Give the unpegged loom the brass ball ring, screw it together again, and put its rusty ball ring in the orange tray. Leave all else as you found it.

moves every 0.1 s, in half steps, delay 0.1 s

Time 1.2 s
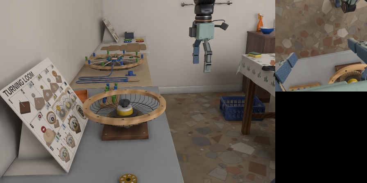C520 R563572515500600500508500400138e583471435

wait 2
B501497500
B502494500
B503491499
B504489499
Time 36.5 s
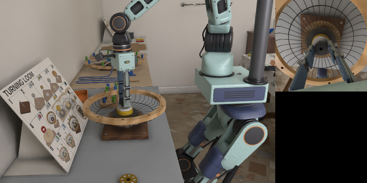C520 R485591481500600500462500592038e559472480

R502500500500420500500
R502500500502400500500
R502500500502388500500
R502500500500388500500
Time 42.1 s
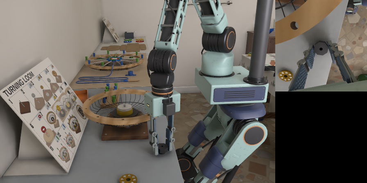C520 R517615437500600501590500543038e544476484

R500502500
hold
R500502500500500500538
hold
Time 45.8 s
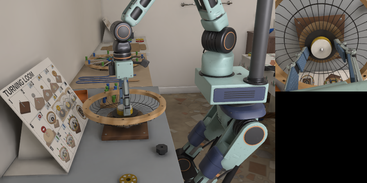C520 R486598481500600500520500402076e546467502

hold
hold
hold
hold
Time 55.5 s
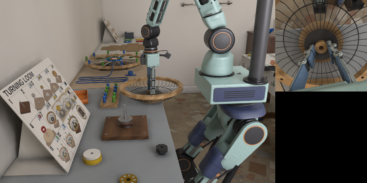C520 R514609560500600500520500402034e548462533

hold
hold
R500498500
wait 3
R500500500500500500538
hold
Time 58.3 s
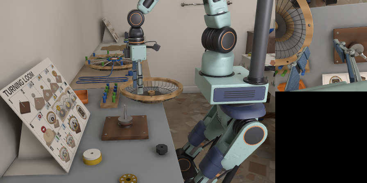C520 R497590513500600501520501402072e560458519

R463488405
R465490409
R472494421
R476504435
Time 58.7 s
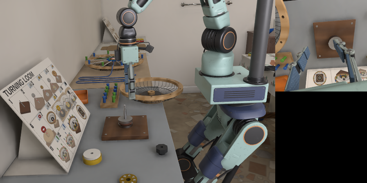C520 R490588495500600501520501402072e555461512

R481518451e479516467
R487540464
R491556476
R494568486
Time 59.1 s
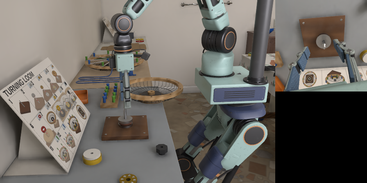C520 R486594483501600500520500402072e550465504

R496566492
R498550496
R500532498
hold
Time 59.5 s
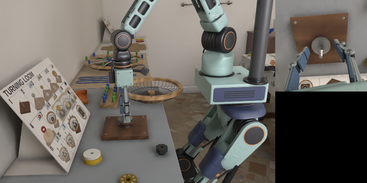C520 R485606481500600500520500402072e542470499

hold
R500500502
hold
R500500500500500500474
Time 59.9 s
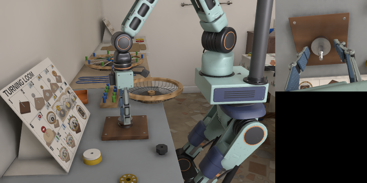C520 R485607481500600500520500402072e541471499

hold
hold
hold
hold
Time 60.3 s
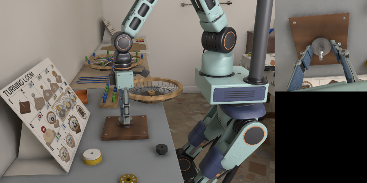C520 R485607481500600500520500402054e541471499

hold
R500494500
R500476500
R500454500
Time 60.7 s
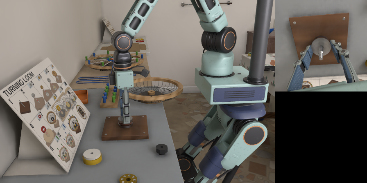C520 R485606481500600500520500402054e541471499

R500430500
R500420500
R500424500
R494442506500504500500
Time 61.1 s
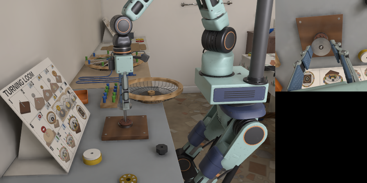C520 R485591481500600500520500402054e549465503

R486464514500508500500
R477488525500512500500
R465512537500520500500
R453530551500526500500
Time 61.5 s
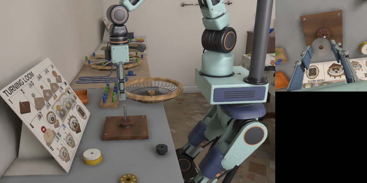C520 R482585485500600500513500401054e551463506

R444548562500530500500
R444558564500532500500
R444562562500532502500
R448562559500530502500
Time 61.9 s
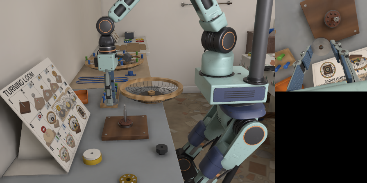C520 R470596498501600500490500401054e539470505

R450562555500528502500
R457556545500524502500
R473550529502516502500
R488542512
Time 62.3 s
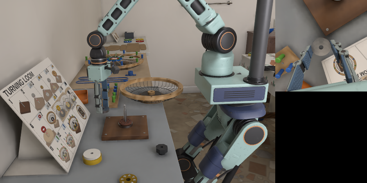C520 R460610509500600500470500405054e526479506

R498534502500502502500
R502526500e488514492
R500512500500500500500
hold
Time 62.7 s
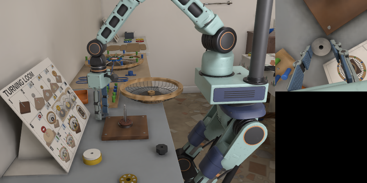C520 R459616510500600500468500405054e521484505

hold
R502500500500500500514
hold
hold
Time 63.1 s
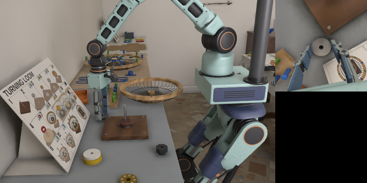C520 R459616510500600500468500405060e521484505

hold
hold
R500486500
R502468498500498500500
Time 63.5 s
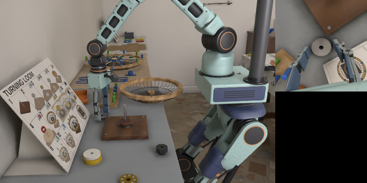C520 R459616510500600500468500405069e521484505

R512448486500492500500
R523436473500486500500
R537432461500480500500
R549434449500474498500
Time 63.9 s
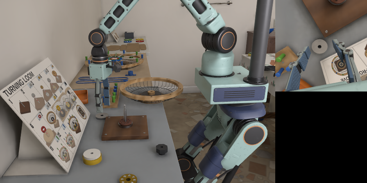C520 R462604506499600500476500403068e528477505

R554434438500470498500
R556438438500468500500
R556452440500468500500
R552470443500470498500
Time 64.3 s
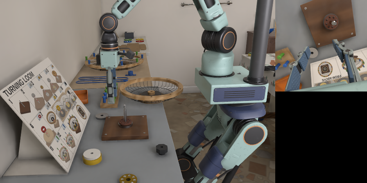C520 R475590493499600500499500400069e543468505

R545492451500474498500
R535512461500480498500
R525538473500486498500
R513560482500492500500
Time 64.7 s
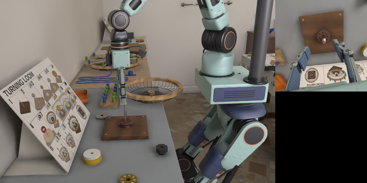C520 R484590483500600500517500401069e549464505

R508574490500496500500
R504572496500498500500
R502560498
R502544498
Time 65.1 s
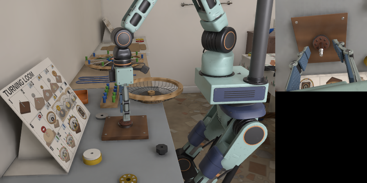C520 R485605481500600500520500402069e543469500

R500522500
hold
hold
R500500500
hold
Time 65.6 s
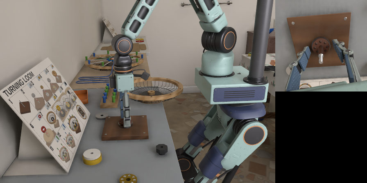C520 R485610481500600500520500402068e539472498

R500500500500500500472
hold
hold
hold
hold
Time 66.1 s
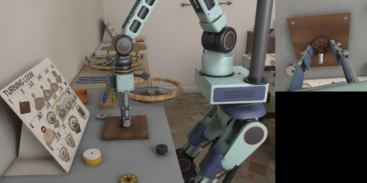C520 R485610481500600500520500402049e539472498

hold
R500492500
R500474500500500500490
R500450500
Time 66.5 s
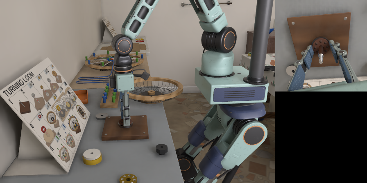C520 R485609481500600500520500402048e540472498

R500426500
R500412500
R500416502
R496434506
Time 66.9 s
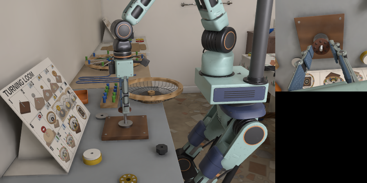C520 R485594481499600500520500402048e548466503

R486458514
R475480531
R461500549
R450514565
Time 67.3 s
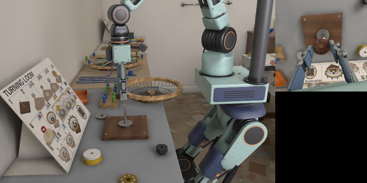C520 R483584485500600500520500402048e551463507

R438522578e452520503
R434526584e446526505
R434524584
R434524586
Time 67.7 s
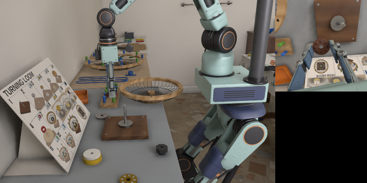C520 R472587499500600500520500402048e541467509

R434524584
R434524586
R432524586
R434524584
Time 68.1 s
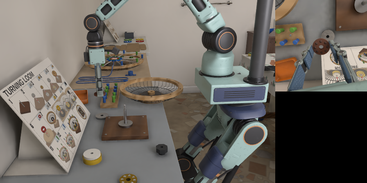C520 R455594520500600500520499402048e528475514

R434524584
R432524586
R432524586
R432524586
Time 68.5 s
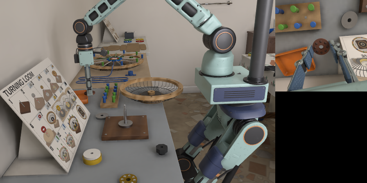C520 R441599538500600499520499402048e515486523

R434524584
R438524578502500502500
R448524565
R459528551
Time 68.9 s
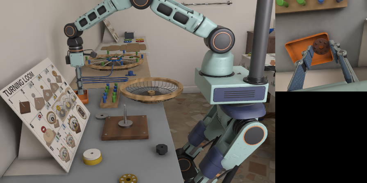C520 R426605557500600499520499402048e504502534

R475534531
R488536512
R496534504
R498526500
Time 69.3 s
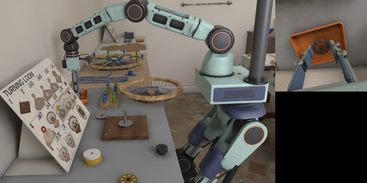C520 R420612564500600500520500402048e500513539

R500514500
hold
hold
R500500500500500500518
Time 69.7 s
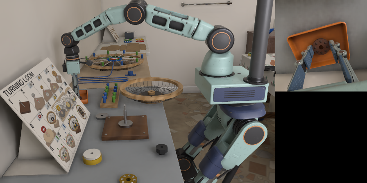C520 R420616564500600500520500402048e499515539

hold
hold
hold
hold
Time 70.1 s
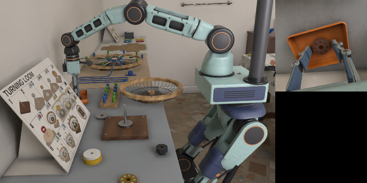C520 R420616564500600500520500402066e499515539

hold
R500492498
R504476496
R510462490
R523460479
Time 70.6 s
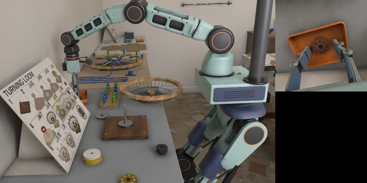C520 R420613564500600500520500402066e500513539

R539468465
R557482448e533430455
R570492432
R578494424
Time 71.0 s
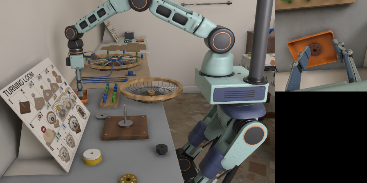C520 R429607557499600500520500402066e505500533

R580494422
R574496418
R562496412
R547498407
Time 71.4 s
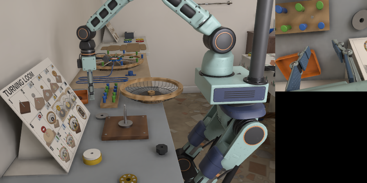C520 R445606539499600500520501402066e516485522

R537498401
R533500397
R533502393498500498500
R535504391
